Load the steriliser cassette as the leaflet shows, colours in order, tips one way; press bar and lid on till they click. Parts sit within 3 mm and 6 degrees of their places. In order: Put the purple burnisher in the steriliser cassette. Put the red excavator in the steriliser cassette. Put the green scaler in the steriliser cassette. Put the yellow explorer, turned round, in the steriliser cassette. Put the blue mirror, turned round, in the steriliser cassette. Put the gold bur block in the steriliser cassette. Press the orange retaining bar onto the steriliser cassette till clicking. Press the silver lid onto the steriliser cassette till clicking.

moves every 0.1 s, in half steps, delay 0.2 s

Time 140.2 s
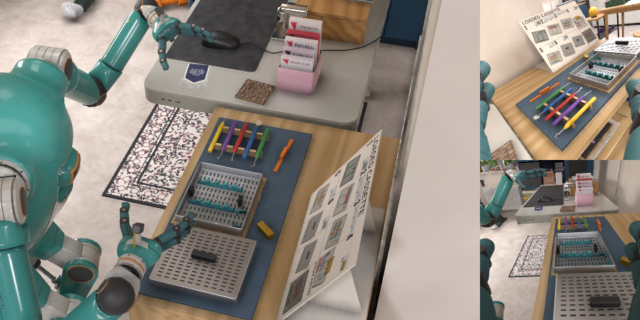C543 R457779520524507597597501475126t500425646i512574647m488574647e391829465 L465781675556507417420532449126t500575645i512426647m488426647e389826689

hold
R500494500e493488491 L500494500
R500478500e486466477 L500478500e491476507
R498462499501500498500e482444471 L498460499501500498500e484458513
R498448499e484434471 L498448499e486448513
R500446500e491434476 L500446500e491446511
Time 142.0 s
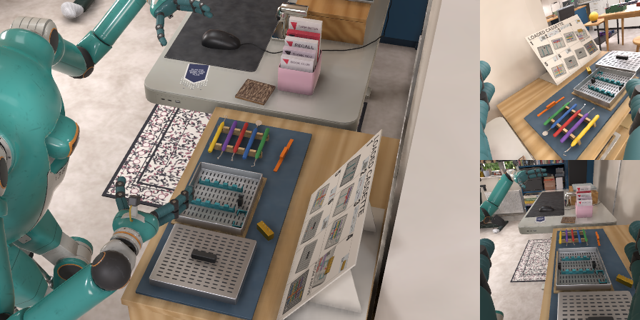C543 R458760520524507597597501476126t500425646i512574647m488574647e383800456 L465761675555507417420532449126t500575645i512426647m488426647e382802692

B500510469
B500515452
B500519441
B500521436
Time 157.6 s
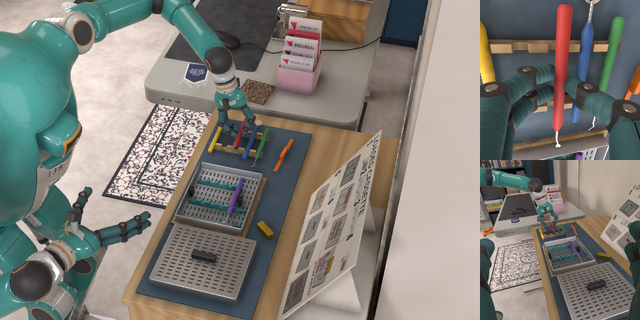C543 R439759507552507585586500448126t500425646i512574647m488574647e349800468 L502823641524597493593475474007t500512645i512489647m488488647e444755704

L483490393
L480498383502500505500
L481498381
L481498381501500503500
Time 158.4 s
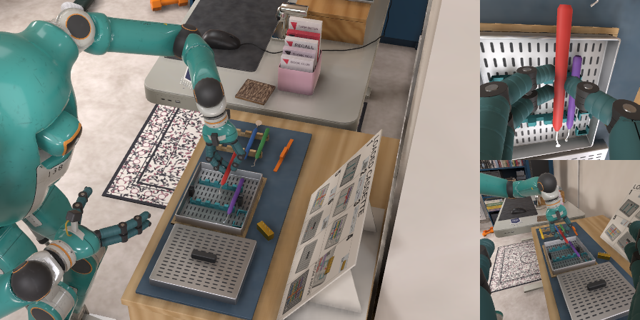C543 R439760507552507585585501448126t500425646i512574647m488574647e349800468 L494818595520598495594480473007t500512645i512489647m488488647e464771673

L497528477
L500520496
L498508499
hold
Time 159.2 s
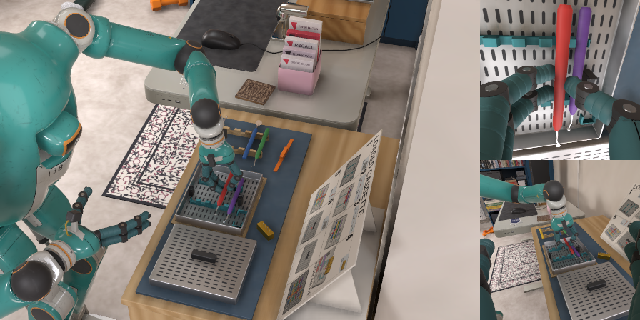C543 R439760507552507585585500448126t500425646i512574647m488574647e349800468 L493823585519598495594480473007t500512645i512489647m488488647e467776660

L501516498t500493497i500507497m500507497
Lt500498499i500502499m500503499
Lt500501500i500499500m500499500
L502500501t500502500i500498500m500498500
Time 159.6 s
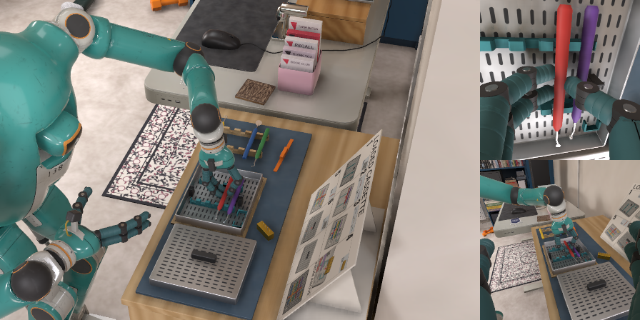C543 R439760507552507585585501448126t500425646i512574647m488574647e349800468 L493827584519598495594480473007t500512645i512488647m488488647e466778660

Lt500502500i500498500m500497500
Li500498500
hold
hold
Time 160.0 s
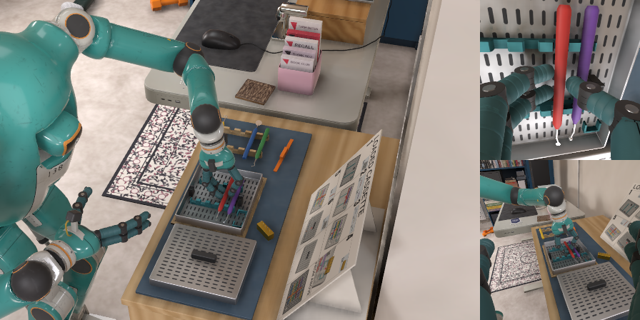C543 R439760507552507585585501448126t500425646i512574647m488574647e349800468 L493827584519598495594480473012t500515645i512486647m488486647e466778660

hold
hold
L497478507t500499500i500501500m500501500
L496458520499500497500
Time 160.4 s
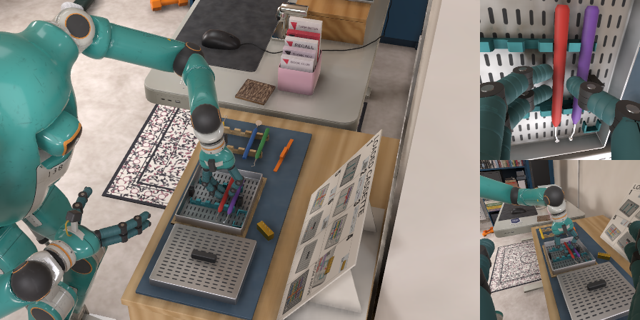C543 R439760507552507585585501448126t500425646i512574647m488574647e349800468 L493827585519598495594480473013t500515645i512485647m488485647e466778660

L511462555499500493500t500500501i500500499m500500499
L530478593498500488500
L538484614498500484500t500501500m500499500
L540488619496500483500
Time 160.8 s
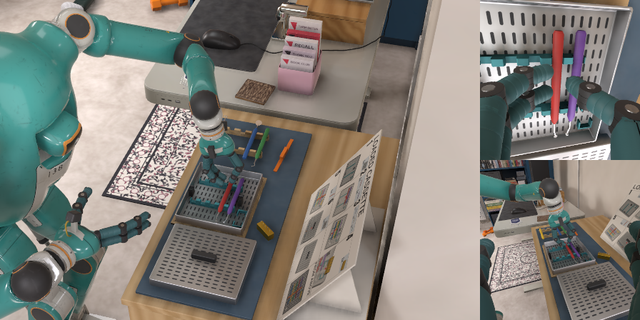C543 R439760507552507585585501448126t500425646i512574647m488574647e349800468 L495821593523597494594476474012t500514645i512486647m488486647e465774666

L540488619496500483500t500501500i500500501
L541488618498500484500
L539488612498500484500
L536490604497500486500m500501500e442432571
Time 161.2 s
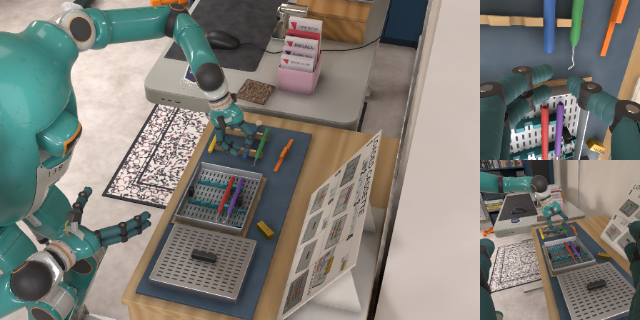C543 R439760507552507585585500448126t500425646i512574647m488574647e349800468 L502818616533594492590466474013t500515645i512485646m488485647e455765690

L528490582498500488500e455438550
L520494554499500493500
L511498526
hold
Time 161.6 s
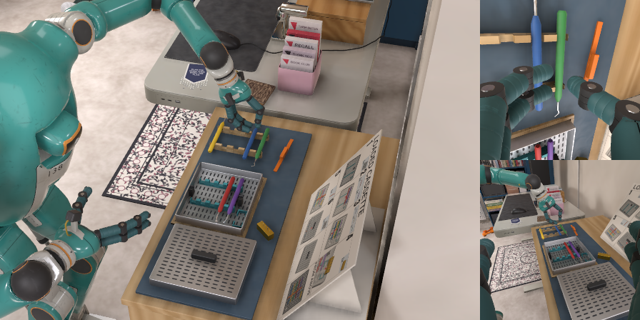C543 R439759507552507585585500448126t500425646i512574647m488574647e349800468 L510815639543590490586456475013t500516646i512485647m488485647e444752705

L500500500501498498500
hold
L500500500500500500500
hold
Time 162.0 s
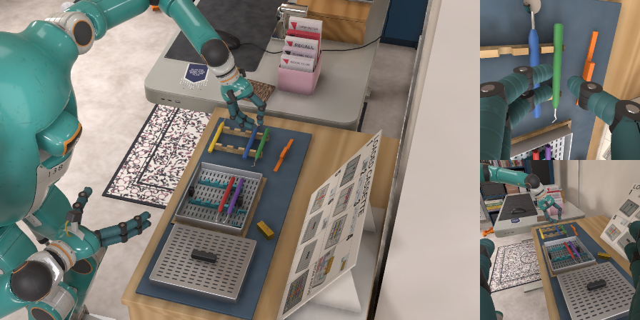C543 R439760507552507585585501448126t500425646i512574647m488574647e349800468 L511815641545589490586455476013t500516646i512485647m488485647e442749706

hold
L506508496504500515500
L515516491508500532500
L523522482510500548500
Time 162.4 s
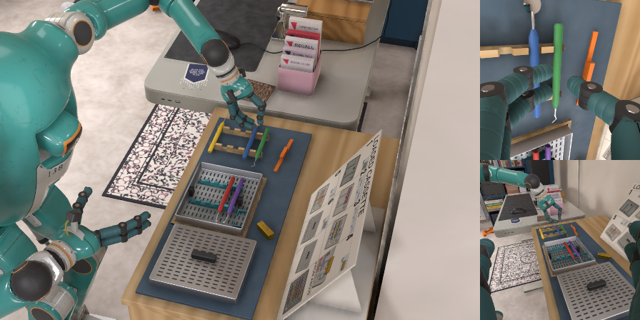C543 R439760507552507585585501448126t500425646i512574647m488574647e349800468 L512815641544589490586455475013t500516646i512485647m488485647e442749706

L527526477513502560500
L525528476513502560500
L520528478511502550500
L512528488508502532500
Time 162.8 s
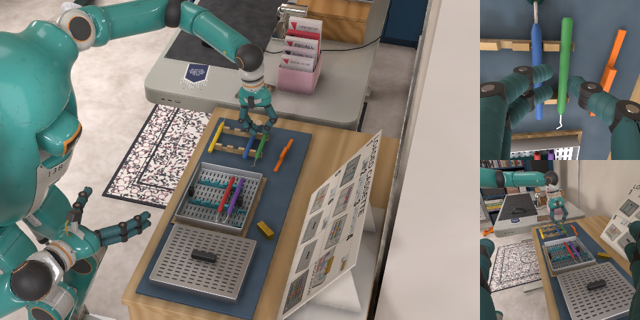C543 R439760507552507585585500448126t500425646i512574647m488574647e349800468 L515820638513599497595487473013t500516646i512485647m488486647e455759693

L506530496505500513500
L502530501
L500526500t500495500i500505500m500505500
L500516500i500506500
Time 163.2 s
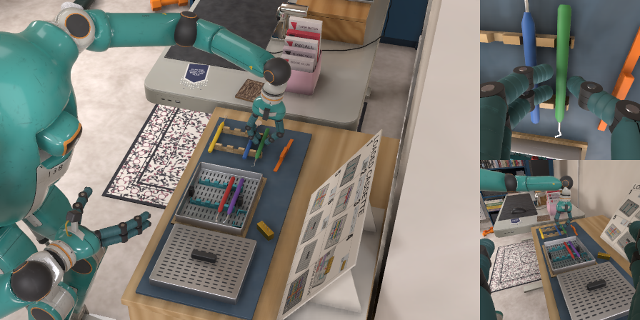C543 R439760507552507585585500448126t500425646i512574647m488574647e349800468 L517827635486599503595514472013t500516646i512485647m488486647e465764677

Lt500494500i500506500m500505500
Lt500498499i500503499m500502499
Lt500494497i500505497m500505498
Lt500490495i500508496m500508496
